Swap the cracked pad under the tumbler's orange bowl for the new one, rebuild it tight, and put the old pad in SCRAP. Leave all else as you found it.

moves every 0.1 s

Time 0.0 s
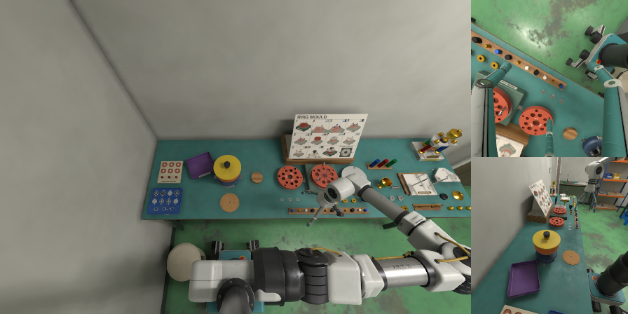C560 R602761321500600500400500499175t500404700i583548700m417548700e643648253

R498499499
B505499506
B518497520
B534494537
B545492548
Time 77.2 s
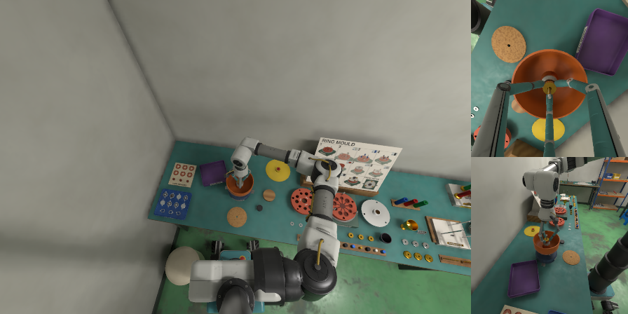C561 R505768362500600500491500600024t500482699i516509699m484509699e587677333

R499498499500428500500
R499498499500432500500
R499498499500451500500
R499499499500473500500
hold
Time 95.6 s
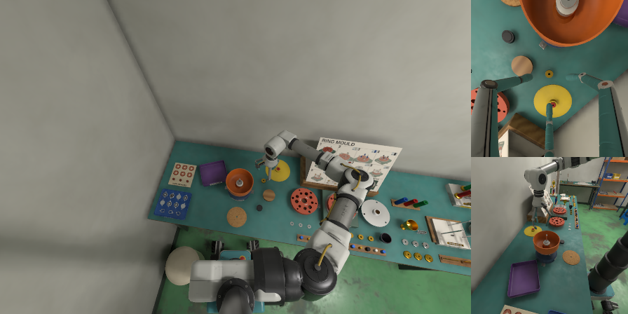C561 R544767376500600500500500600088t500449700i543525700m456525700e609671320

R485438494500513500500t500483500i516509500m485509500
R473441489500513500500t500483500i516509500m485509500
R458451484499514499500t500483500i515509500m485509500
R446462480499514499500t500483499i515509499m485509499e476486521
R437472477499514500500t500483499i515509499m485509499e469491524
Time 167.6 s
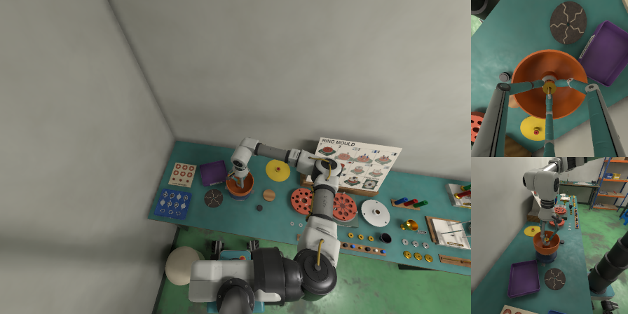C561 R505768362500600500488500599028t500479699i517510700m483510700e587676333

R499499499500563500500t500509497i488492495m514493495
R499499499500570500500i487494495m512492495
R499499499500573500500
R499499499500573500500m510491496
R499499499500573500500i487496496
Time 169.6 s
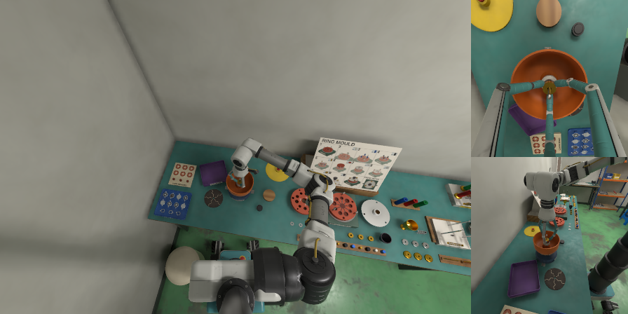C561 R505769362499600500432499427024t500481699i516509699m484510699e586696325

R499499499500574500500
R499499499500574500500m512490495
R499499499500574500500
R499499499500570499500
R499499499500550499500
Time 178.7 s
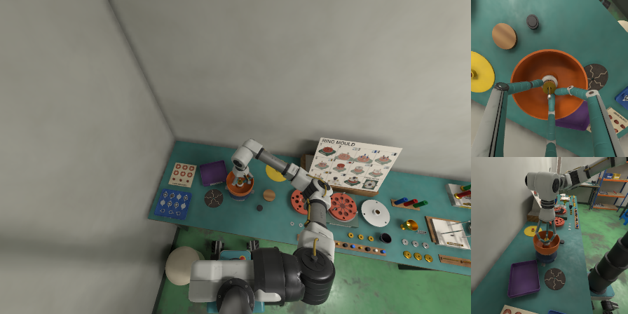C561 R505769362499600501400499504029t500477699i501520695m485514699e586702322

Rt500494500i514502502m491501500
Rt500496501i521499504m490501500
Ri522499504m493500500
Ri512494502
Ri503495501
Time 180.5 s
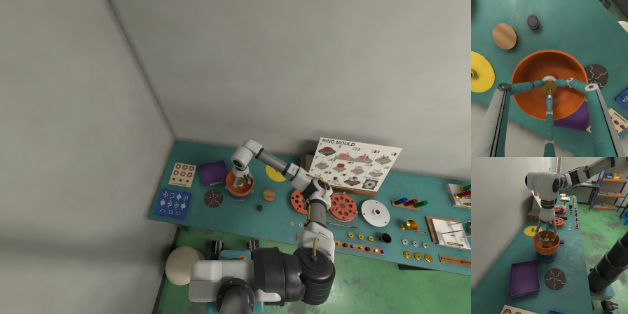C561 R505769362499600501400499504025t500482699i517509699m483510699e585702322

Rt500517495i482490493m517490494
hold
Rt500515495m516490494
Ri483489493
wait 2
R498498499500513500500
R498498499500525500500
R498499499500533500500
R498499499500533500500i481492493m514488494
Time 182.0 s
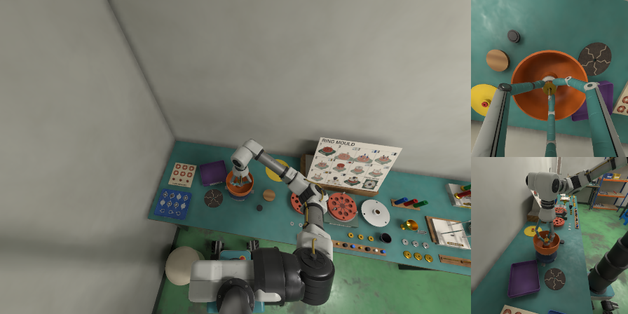C561 R505769362500600500411500546024t500483699i517504699m486514699e582709318

Ri479502495m510478494
Ri479503494m509477493
hold
R498498501501505500500i479504494m510478493e491517490
R498498501501513500500e475541474
R499499500500518500500e467549467
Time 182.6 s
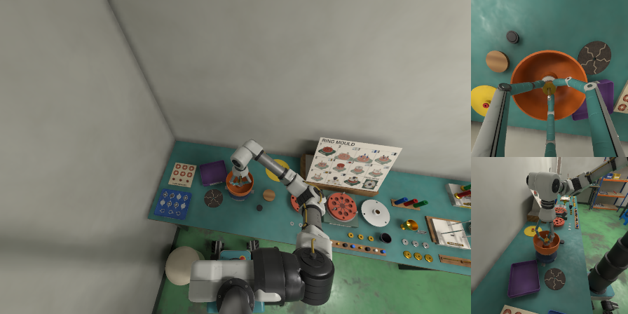C561 R504769362500600501413499550024t500482699i516505699m485513699e579714316

R500499500500516499500e472538474
R501499499500510499500
Ri483495494m512484494
R500499499
hold
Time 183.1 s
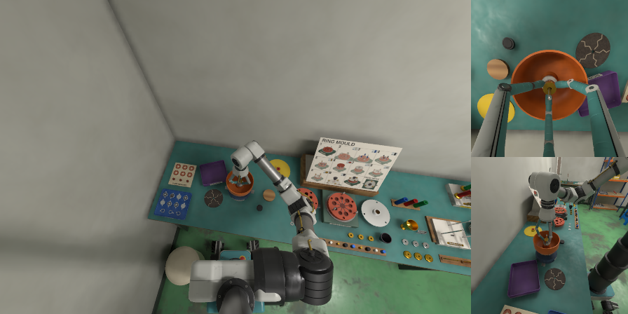C561 R505769362500600501421500561024t500482699i515511699m483508699e573723309

Ri482493494m513485494
hold
Rt500512497i486495496m510489496
R499499499500499500500t500504499i495498499m503496499
R499499499500497500500t500499500i500501500m499500500
Rt500499500i501501500m499500500
Rt500498500i501502500m498500500
Rt500498500i501502500m498501500
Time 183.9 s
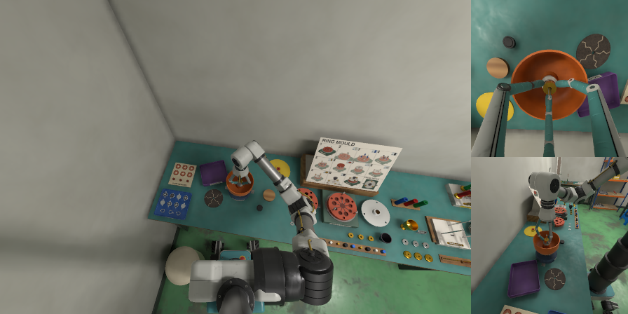C561 R505769362500600501419499559029t500480700i517513699m481509699e573723309

R499497499
R499489499500497500500t500492500i507503500m494504500
R499478499500494500500t500491500i508502500m494505500
R499463499500490500500i507502500e508479519
R500451499500488500500i504500500e511469526
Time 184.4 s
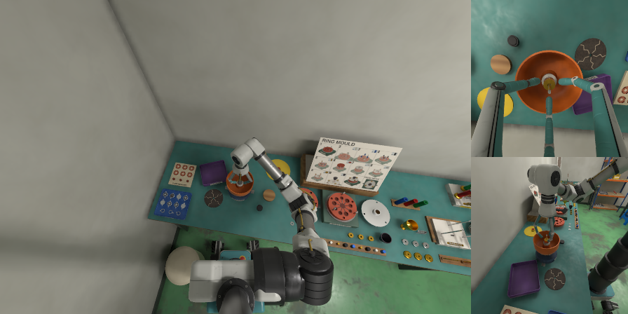C561 R505761362500600501415499553047t500470700i525516699m474514699e573720312

R504442502500486499500m499501500e518456532
R510443505500486500500e524449532
R525464512500486500500e537450522
R540491520499486500500e543463506
R550517525499486500500
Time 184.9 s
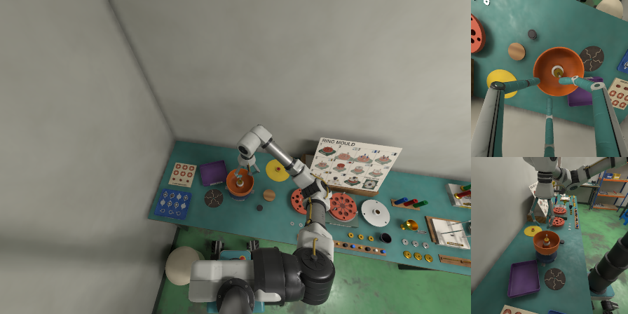C561 R514747367500600501406500535048t500470700i526515700m474515699e585702322

R552532527499485500500
R552539526500485500500
R551542526501485500500
R552542526501486500500
R551543526501486500500
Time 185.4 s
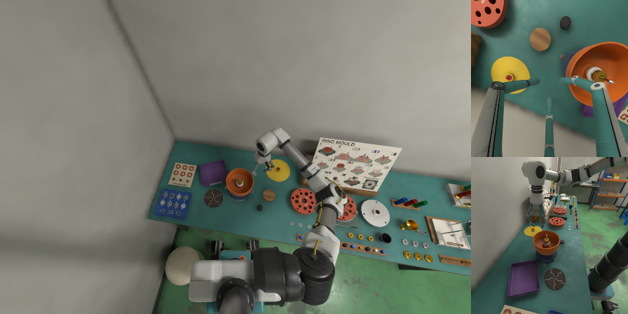C561 R535763378499600500401499515048t500470700i526515700m474515699e597701315

R551542526501486500500
R551543526501485499500
R551543526501485499500
R551542526501485499500
R549540525501486500500
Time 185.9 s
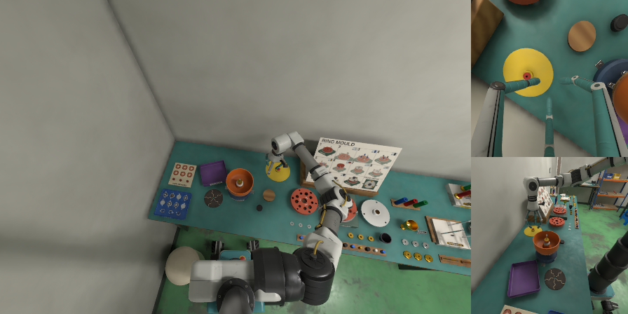C561 R556781389500600500400500494048t500470700i526515700m474515699e601701312

R546537523501486500500
R537530519501485500500
R527522514501486499500
R515513508501490499500
R507506503
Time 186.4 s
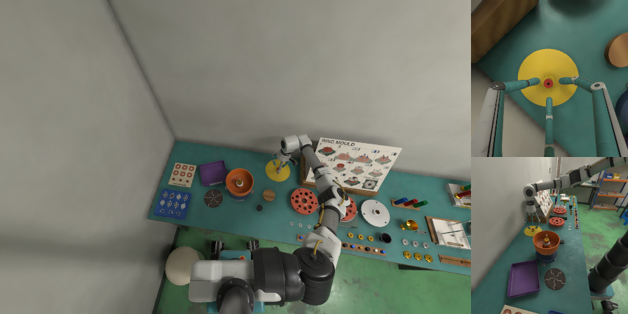C561 R569792396499600500403499476048t500470700i526515700m474515699e599701313

hold
hold
hold
R499499499500500500500
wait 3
R499508499
R499516499t500503500i498499500m502499500
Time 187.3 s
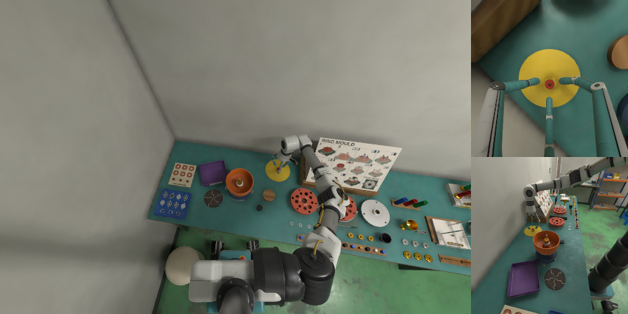C561 R570793396499600500403500475048t500470700i526515700m474515699e599701313

R499521499t500506500i496498500m504498500
R499518500m504498500
R499512499t500506500i496497500m504498500
Rt500506500i496497500m504498500
Rt500506500i496498500m504498500
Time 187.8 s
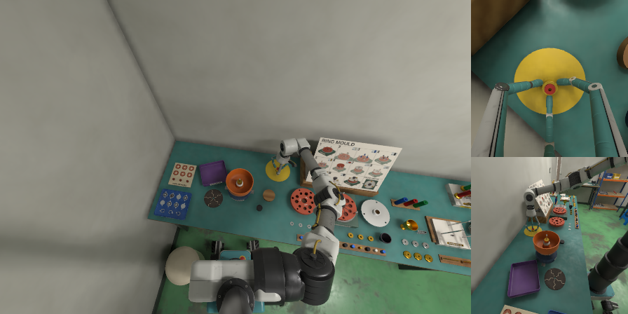C561 R570801396499600500403500475034t500478700i521512699m479512699e596704314

Rt500506500i496498500m504498500
Rt500501500i499500500m504498500
Rt500503499i496498499m503498499
Rt500508497i490494497m509494497
Rt500514495i483490494m515491494
R499493499500497500500t500511497i487492496m512493496
R499484499500492500500t500510497
R497469498500488500500i488492496
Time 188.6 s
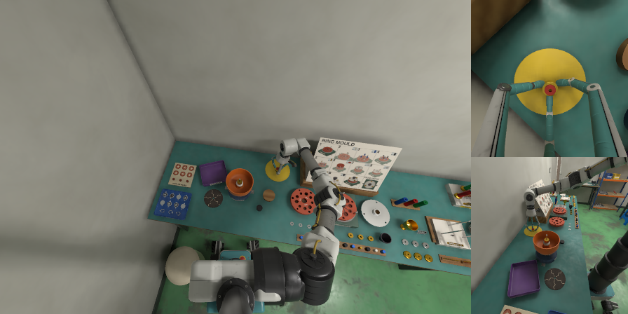C561 R569799396499600500404499472028t500482699i519511699m482511699e597703313

R493454496500486499500
R486443492500485500500t500511496i486491495m513492495
R477438488500484500500t500512496i484490494m515491494
R468441483500484500500t500514496i483489494m517490494
R459446478500484500500t500513496
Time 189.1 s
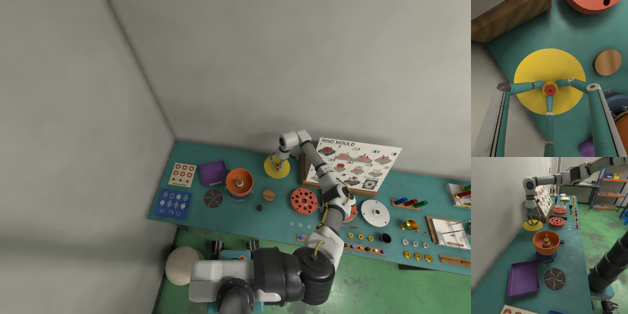C561 R563779393500600501412500452028t500482699i519511699m482511699e603696313

R451454473499484500500
R446460470499484500500
R443464469499485500500
R441467468500485500500
R440467468500485500500
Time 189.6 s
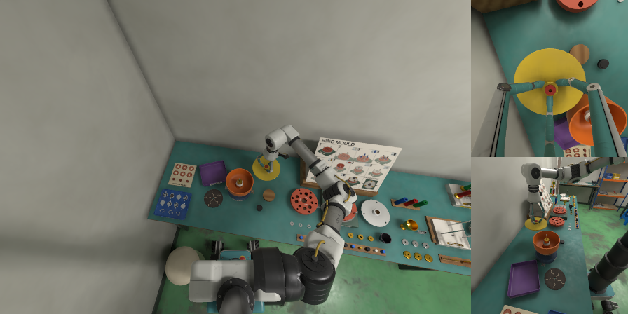C561 R542762382500600501425500434027t500482699i519511699m482511699e602694316

R440468467499484500500
R440468468499484500500
R440469468499484500500
R441475468500484500500e475491521
R443484469500484500500e474493519
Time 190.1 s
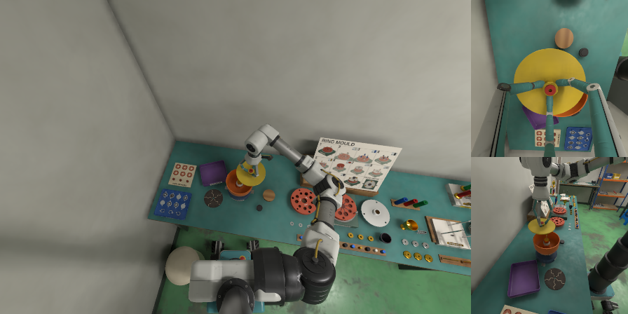C561 R518750369500600500442500419027t500482699i519511699m482511699e592692323

R452496474500485500500i482490494m516489494e477497514
R467509482499485500500
R482514489499487500500
R493512495
R497506498500496501500
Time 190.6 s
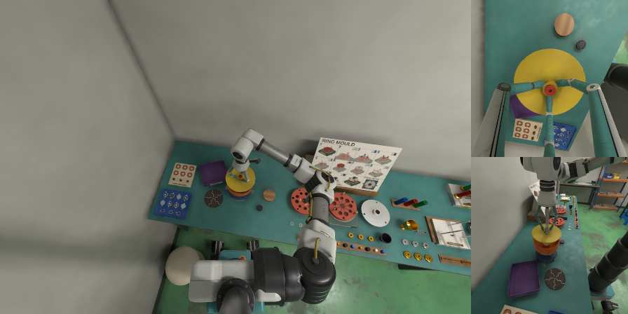C561 R506752362500600500459500409027t500482699i518511699m482510699e586693327

hold
hold
hold
R500500499
R500502499
R500505499
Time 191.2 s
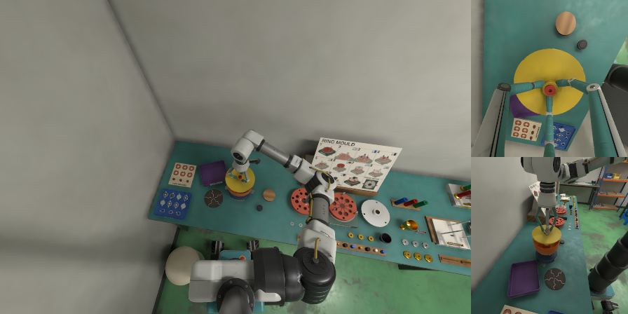C561 R505753362499600500460500408027t500482699i518511699m482510699e586693327

R500507499
R499509499
R499509499
R499507499i483489494m518490494
hold
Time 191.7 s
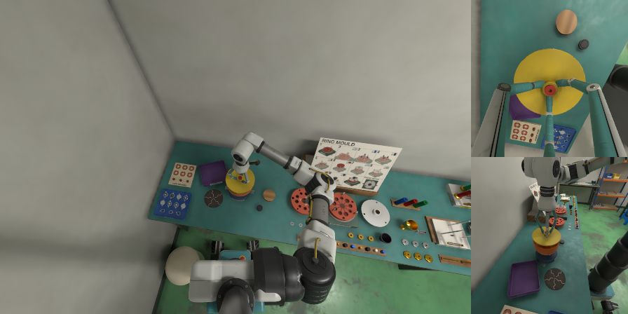C561 R505757362499600500460500408027t500482699i518511699m482510699e586695326

hold
hold
hold
R499505498
R499511498
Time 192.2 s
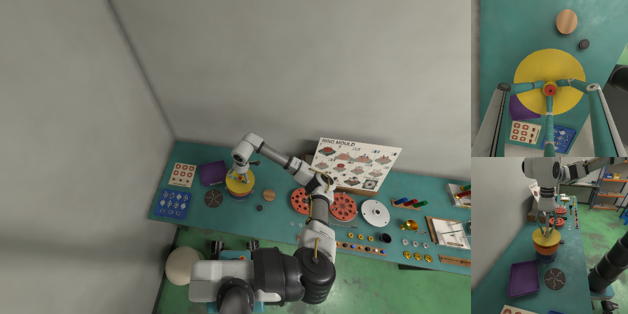C561 R505758362499600500460500409027t500482699i518511699m482511699e586695326

R499514499
R499512499
R500507499
hold
hold
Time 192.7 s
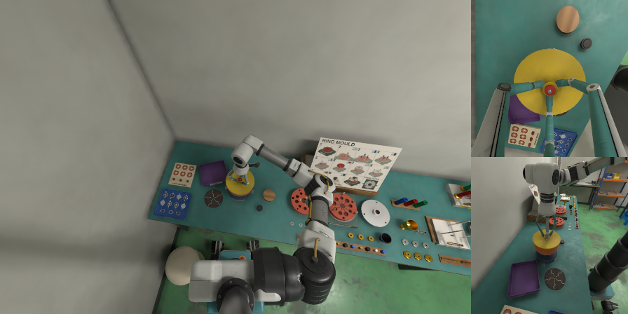C561 R505763362499600500460500409027t500482699i518511699m482511699e586697324

hold
R499500499500498499500t500509497i487492495m514492495
R499500499500497499500t500503500i496497499m505497499
R499499499500497500500t500499500i501500500m500501500
Rt500499500i501501500m499501500
Rt500499500i502501500m499501500
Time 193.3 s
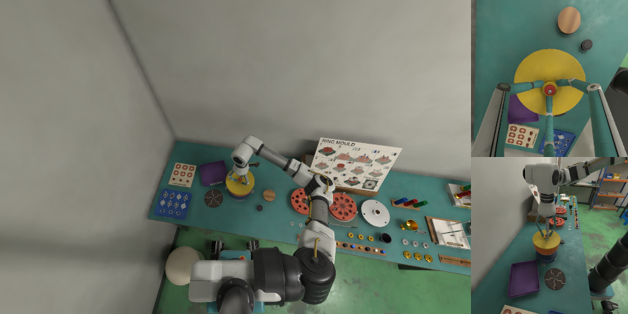C561 R506763362500600500462500407031t500480699i519512700m480511699e586697325

R499497499500499500500t500501500i499500500m501500500
R499489499500496500500t500498500i502501500m498501500
R499479499501492500500t500490500i507504500m493504500
R500463498501487500500t500488500m492505500
R503453495500484500500t500492500m495503500
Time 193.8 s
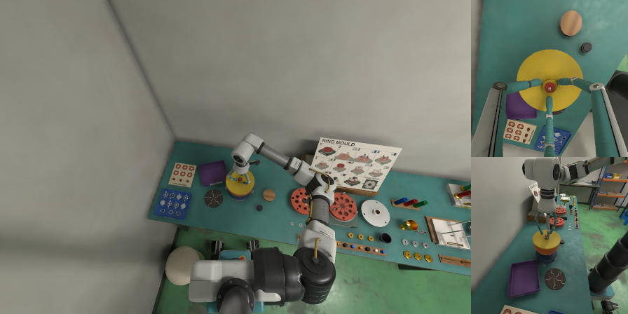C561 R506757362499600500469500405046t500471699i525515700m474515700e587694326

R513459484500483499500m499501500
R525475472500482499500i501500500
R535501462500482499500
R539522458500482500500
R540536457499482500500
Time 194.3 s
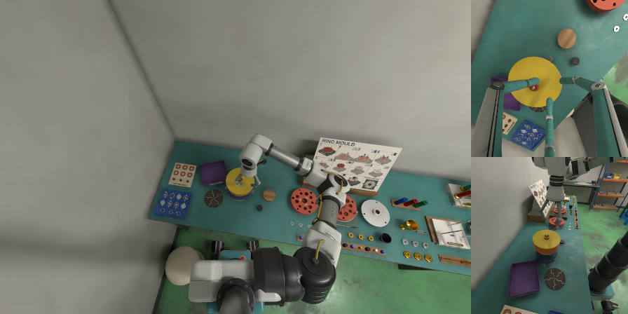C561 R516750352500600501494501400050t500469699i527516700m473516700e599690321

R539541457499482500500
R537544459499482500500
R535547461500482500500
R529552467500482500500
R523556474500482500500
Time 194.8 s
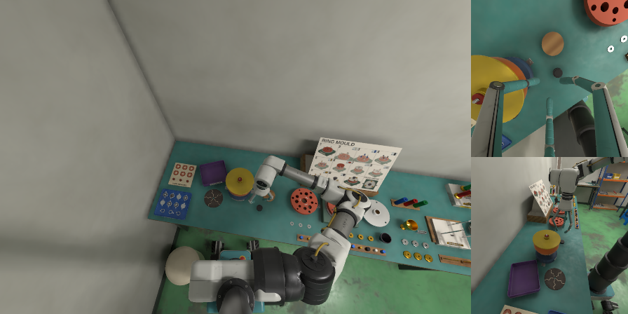C561 R531769336499600500520500402050t500469699i527516700m473516700e614693305

R514558483500482499500
R508556491500482499500
R503547496500482500500
R500536498500483500500
R499522499500488500500
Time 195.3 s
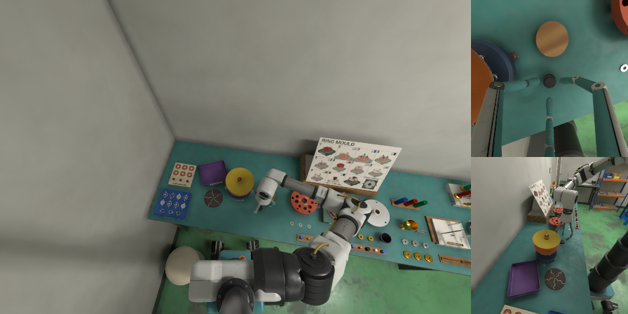C561 R535791332500600500544500410050t500469699i527516700m473516700e615698300

R499512498
R499504499
hold
hold
R499507500501500500500
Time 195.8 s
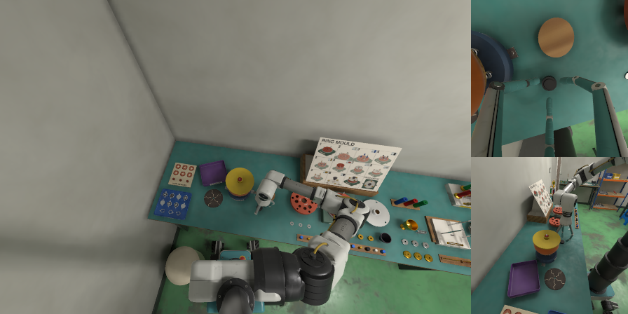C561 R535794332500600500549500413050t500469699i527516700m473516700e614699300

R499514500t500503500i498498500m503498500
R499517500t500505500i496497500m505497500
R499515500
R499509499t500505500i496498500m505497500
Rt500505500i496498500m504497500
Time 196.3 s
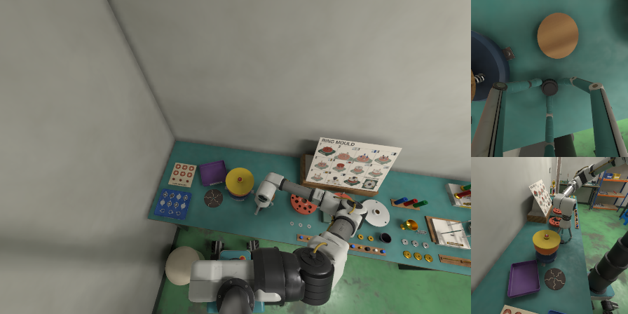C561 R535800332500600500549500413039t500474699i523513699m478513700e613701299

R499501499t500505500i496498500m505497500
Rt500500501i496498500m505497500
Rt500503499i495497498m505497498
Rt500509497i489493496m511494496
Rt500515495i483490494m517490494
Ri483491494m517490494
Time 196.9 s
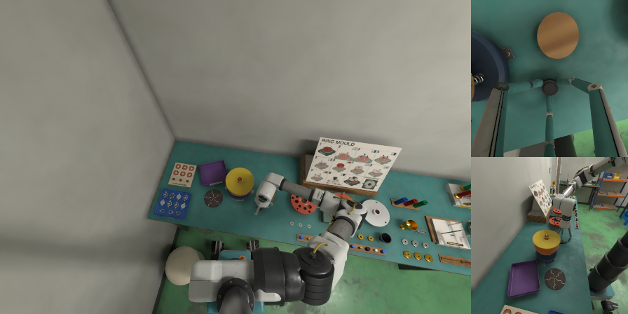C561 R535800332500600500549500413032t500478699i520511699m481511699e613702299

R499494499500496500500
R499486499500490500500i483490494
R499475499500483500500
R499466499500480500500
R499458500500479500500
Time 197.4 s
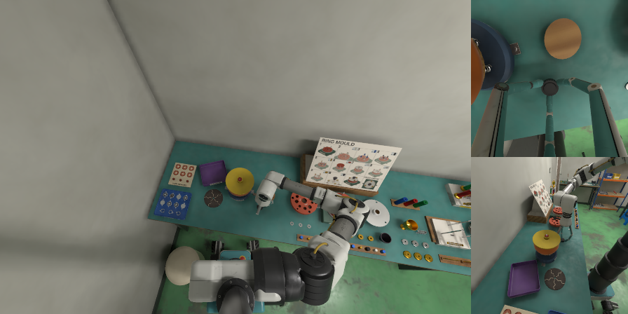C561 R535796332500600500559500419032t500479699i520512699m481511699e615698300

R498453500500479500500
R496448503500478499500
R491444506500478500500e503474515
R485443512500478500500
R478445519500478500500
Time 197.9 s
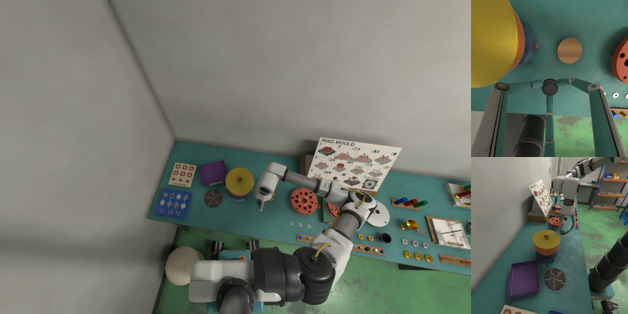C560 R533773334499600501583501444032t500479699i520512699m481511699e616689306

R471451526500479499500
R465458532499479499500
R460466537499479499500
R457472540500478500500
R456477541500478500500
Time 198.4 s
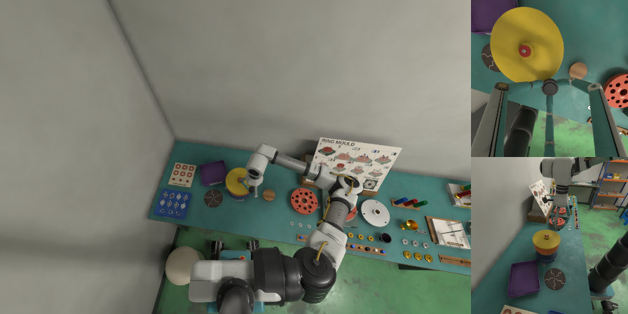C561 R519757347500600500596500472032t500479699i520512699m481511699e603684320

R458481539501479500500
R464487533501479500500
R472493525501479500500
R482498516500482500500
R490500508
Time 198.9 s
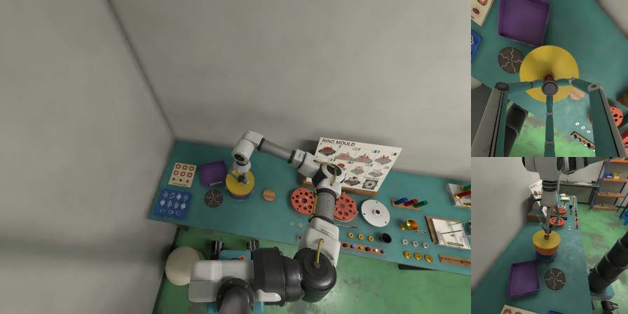C561 R506752360500600500600500501032t500479699i520512699m481511699e589681330

R496501503501495501500t500512497i482491495m517489494
hold
hold
hold
hold
R498501499500500499500
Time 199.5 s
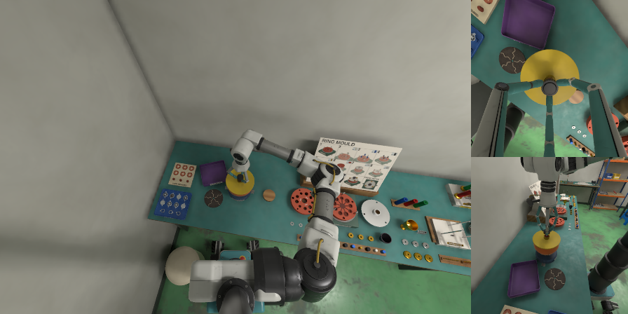C561 R505752362499600500600501506032t500478699i520512699m481511699e589681330

R498503499
R498506499
R498509499
R498507498
R499504498i483490494
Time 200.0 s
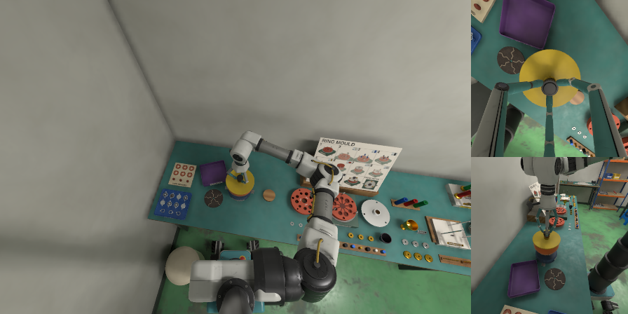C561 R505755362500600500600500506032t500478699i520512699m481511699e588682330

hold
hold
R499500499499522500500
R499500499499544500500
R498500499500562500500
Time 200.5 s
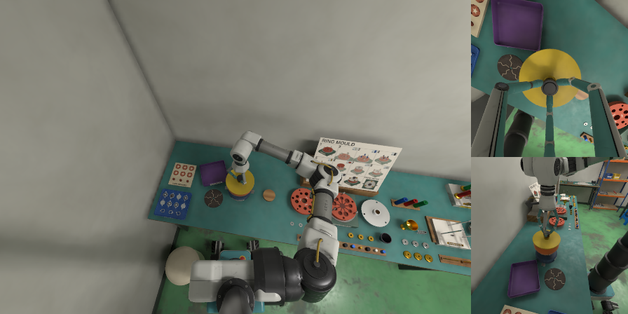C561 R505755362500600500599500487032t500478699i520511699m481511699e588683330

R498500500500567500500
R499500500500569500500
R499500500500570500500
R499500500500570500500
R499500500500570500500
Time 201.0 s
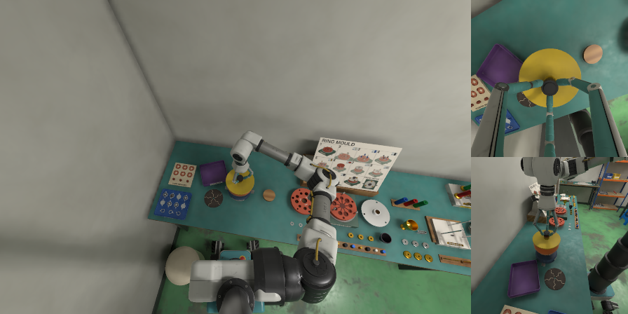C561 R505756362500600500545500411032t500478699i520511699m481511699e587688329

R500500500500570500500
R500500500500570500500i482492494m516488494
R500500499500570499500
R500500499500570499500
R500500499500570499500
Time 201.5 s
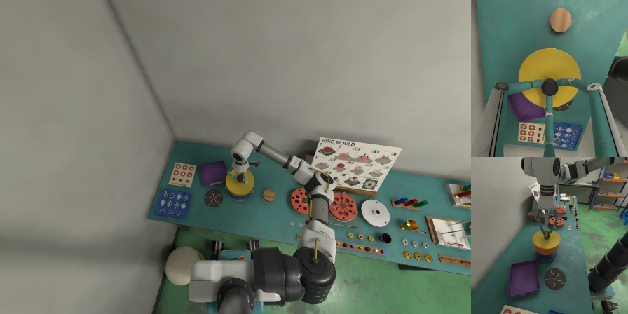C561 R505756362500600500442500419032t500478699i520511699m481511699e586694326

R500500499500570500500
R500500499500570500500e501506496
R500500499500570500500
R500500499500570500500
R500500498500567500500
